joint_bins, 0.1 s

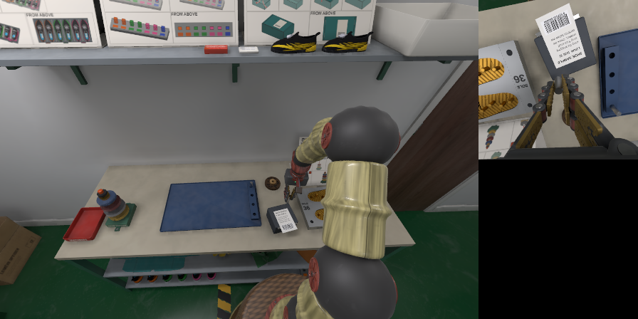R joints 27 11 32 101 1 36 -6, 482 -226 155, 1 1 -100, 38 93 1, 14. Torso joints 257. Base. Camera 54 165 950, 67 -21 -71, -30 -95 0

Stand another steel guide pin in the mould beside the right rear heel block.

137 125 129 131 128 126 119 18 128 128 128 128
